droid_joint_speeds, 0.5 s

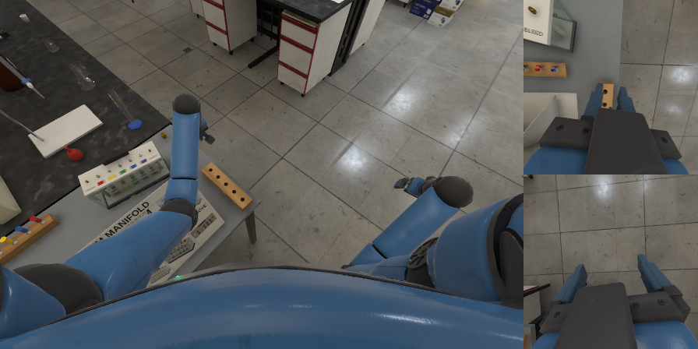R joints 52 -1 125 6 -96 -11, 356 -527 226, 37 -30 -88, -63 -78 0, 94. L joints -3 28 84 -10 -99 36, 640 222 210, 23 16 -96, 58 -81 0, 29. Torso joints 827. Base. Camera 93 -2 885, 48 -3 -88, -6 -100 0

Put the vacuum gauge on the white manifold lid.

[0.00, 0.00, 0.01, 0.00, 0.00, 0.00, 0.00, 0.00, 0.00, 0.01, 0.00, 0.00, 0.00, 0.69, 0.000, 0.084, -0.207, 0.346]
